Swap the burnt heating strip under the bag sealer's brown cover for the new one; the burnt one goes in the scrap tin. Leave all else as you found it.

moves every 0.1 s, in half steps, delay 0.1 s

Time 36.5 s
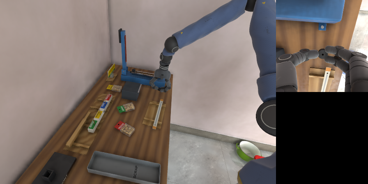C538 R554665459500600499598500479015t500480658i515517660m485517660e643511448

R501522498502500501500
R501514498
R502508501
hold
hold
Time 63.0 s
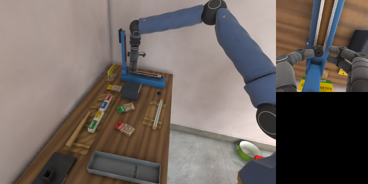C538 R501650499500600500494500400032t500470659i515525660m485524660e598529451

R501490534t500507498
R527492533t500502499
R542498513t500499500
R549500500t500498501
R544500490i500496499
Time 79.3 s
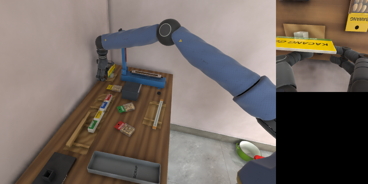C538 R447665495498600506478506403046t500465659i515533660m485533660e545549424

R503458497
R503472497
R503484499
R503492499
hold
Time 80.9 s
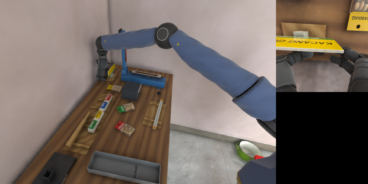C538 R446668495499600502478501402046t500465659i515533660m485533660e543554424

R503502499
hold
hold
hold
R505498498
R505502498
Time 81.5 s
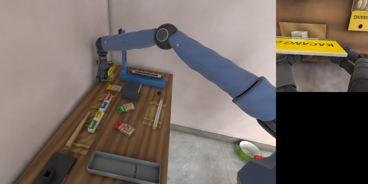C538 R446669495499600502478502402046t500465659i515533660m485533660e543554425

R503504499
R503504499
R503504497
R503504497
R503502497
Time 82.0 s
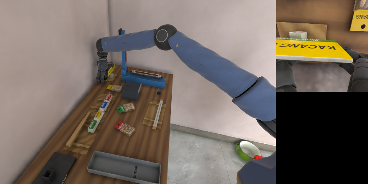C538 R446671495499600502478502402046t500465659i515533660m485533660e543556425

hold
hold
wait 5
R502494494t500504500i500496501m500495500
R501492492i500496500
R501492490i500496500m500496500
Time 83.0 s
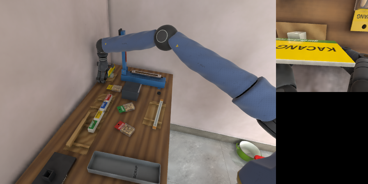C538 R446672495499600502478501402042t500466659i515531660m485531660e543556425

R501494490t500502499i500499499m500499499
Rt500504498i500498499m500498499
Rt500501499i500499500m500499500
R503496497t500502499i500497499m500497499
R503496497t500499501i500500501m500501501
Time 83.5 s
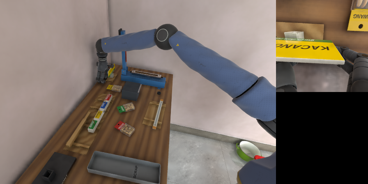C538 R446672494499600502478502402035t500471658i515528659m485528659e543555425

hold
Rt500503501i500497501m500497501
Rt500505500i500495500m500495500
Rt500505500i500495500m500495500
Rt500504500i500495500m500495500
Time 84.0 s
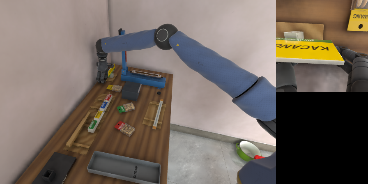C538 R446672494499600502478501402030t500473659i515525660m485525660e543555425

Ri500495500m500495500
Rt500502500i500495500m500495500
Rt500503500i500495500m500495500
Rt500499500i500495500m500499500
Ri500495500
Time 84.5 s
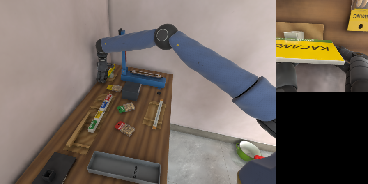C538 R446672494499600502478502402019t500477659i515518660m485519661e543555425

Ri500495500
Rt500503499i500499499m500498499
Rt500506498i500499498m500496498
Rt500508496i500497497m500494497
Rt500506497i500497498m500496498
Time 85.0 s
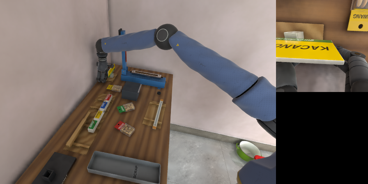C538 R446672494499600502478502402017t500477658i515515660m485518660e543555425

Rt500505498i500496498m500496498
R503492497m500496499
R503488497
R503484499
R503478499
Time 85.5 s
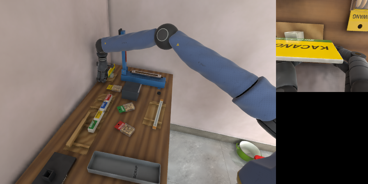C538 R446671493499600502478501402015t500478658i515515660m485517660e543554425

R503466497
R503452497
R503438497
R503434497
R503438497
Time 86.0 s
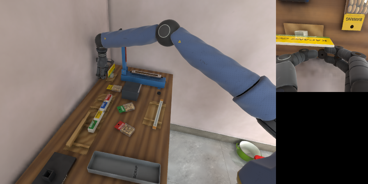C538 R446659493498600502478501402015t500478658i515515660m485517660e544547423

R503448499t500505498i500495498m500495498
R503466499t500506498m500494497
R505482498i500494497
hold
R503494497t500507497
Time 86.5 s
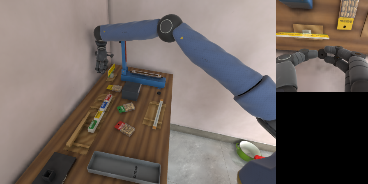C538 R446650494499600502478501402015t500478658i515515660m485517660e544544421

hold
hold
R501490485
R498482470
R492468444
R492458421
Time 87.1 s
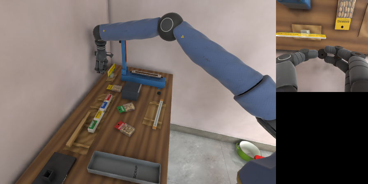C538 R445648489498600502478502402015t500478658i515515660m485517660e546539419

R500450404
R514452401
R540464417e542456513
R564478438e560464534
R582486453e570468542
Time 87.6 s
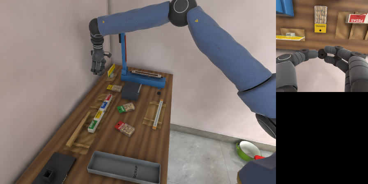C538 R450638465498600503478502402015t500479658i515515660m485517660e560521422

R589490457
R596494462497500497500
R597494471
R599498478e573484534
R602500487497500497500e567462509
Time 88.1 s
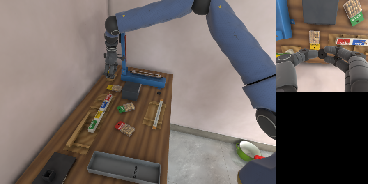C538 R474636455498600502478502402015t500479658i515515660m485517660e585512434

R611500497e569452497
R616498502e577468510
R618502508497500497500e584488525
R614504513t500506498i500495498e584496527
R614504513t500506497e584494521
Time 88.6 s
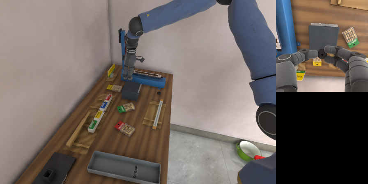C538 R505637455499600500478500402015t500478658i515515660m485517660e611503438

R613508510e581494516
R613516510
R600538510t500505498m500495498
R568572507t500506498
R537592504t500506497i500494497m500494497
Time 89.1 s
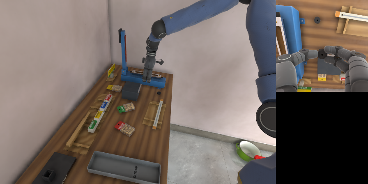C538 R534644458499600500478499402015t500478658i515515660m485517660e632505443

R514592503t500505498i500495498m500495498e474548533
R504570501t500506497
R503550499i500494497m500494497
R503536497t500505498i500495498m500495498
R503528497t500504498i500496498m500496498
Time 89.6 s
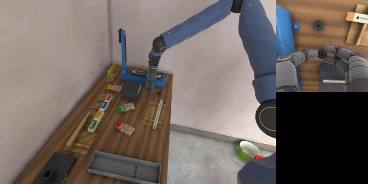C538 R536666459500600499478499402015t500478658i515515660m485517660e627514449

R503520499
R503514499
R501506498
R501502498
hold
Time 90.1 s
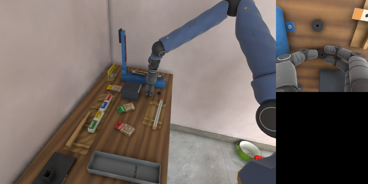C538 R536671459500600500478500402015t500478658i515515660m485517660e626517451

R503498499
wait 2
Rt500504499i500497499m500497499
R503494499t500501500i500499500m500499500
Rt500499500i500501500m500501500
R501492498t500498500i500502500m500502500
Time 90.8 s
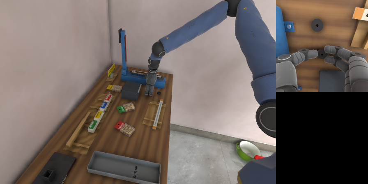C538 R537671459500600500478500402016t500477659i515515660m485517660e626517451

R501490498t500497499i500503499m500503499
R503486499t500496500i500504500m500504500
R503474499t500490501i500515500m500512500
R503462499t500490500i500516500m500513500
R503450499i500512500
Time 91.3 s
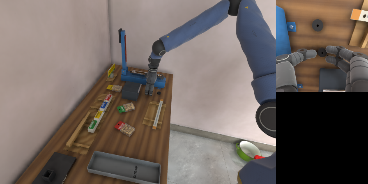C538 R536667459500600500478500402033t500469659i515525660m485526660e628514449

R503438499t500497499
R501420503t500499500e511462474
R500410513e511458470
R495416545
R489432581t500501500
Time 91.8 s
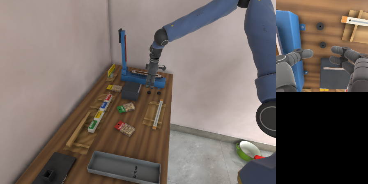C538 R536647462500600500478500402046t500464659i515533660m485533660e632503442

R484462605
R483488609
R484506598
R489514581
R496524554e465530515
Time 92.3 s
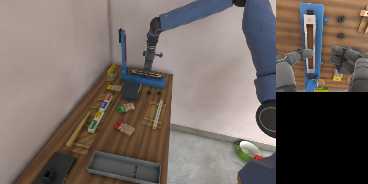C538 R531642490500600498478499402046t500465659i515533660m485533660e623507444

R498532529
R500530511
R502524501
R501516496
R501510496
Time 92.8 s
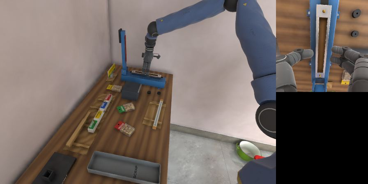C538 R530650496500600499478499402046t500465659i515533660m485533660e620512446

R503506497
R503502499
R503500499
hold
hold
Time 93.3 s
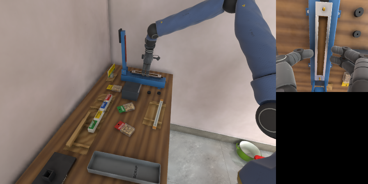C538 R530652496500600500478500402046t500465659i515533660m485533660e620513447

hold
Rt500503500i500495500m500495500
hold
Rt500505500i500495500
Rt500505500i500495500m500495500
Ri500495500
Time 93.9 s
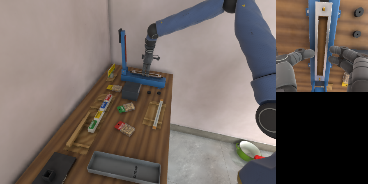C538 R530652496500600500478500402035t500470659i515528660m485528660e620513447

Rt500503500i500495500m500496500
Rt500503500i500495500m500496501
Rt500503500i500495500m500496501
Rt500499500i500499500m500495500
Rt500502499i500498499m500498499
Rt500507496i500495497m500495497
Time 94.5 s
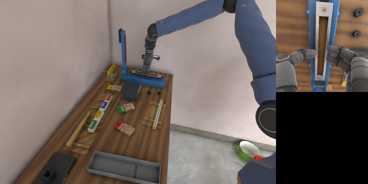C538 R530652496500600500478500402028t500472659i515522660m485522661e620513447

Rt500512494i500491496m500492496
Rt500513493i500490495m500491495
Rt500514493i500489495m500489495
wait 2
R501492498
R501488498
R503478499
